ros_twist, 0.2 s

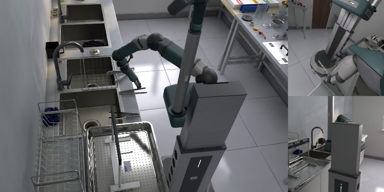R 411 315 92, 11 -28 -95, -91 -41 1, 67, tips 15 6 124, 24 87 126, 6 87 125. Base. Camera -956 545 1376, 69 -15 -71, -15 -99 7

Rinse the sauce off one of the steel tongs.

twist: {linear: {x: 0.070, y: 0.080, z: -0.063}, angular: {x: 0.00, y: 0.00, z: 0.00}}
gripper: {position: 0.066}
thumb: {thumb_x: 0.000, thumb_y: 0.000, thumb_z: 0.000}
index: {index_x: 0.000, index_y: 0.000, index_z: 0.000}
middle: {middle_x: 0.000, middle_y: 0.000, middle_z: 0.000}
cmd_vel: {linear: {x: 0.000, y: 0.000}, angular: {z: 0.00}}
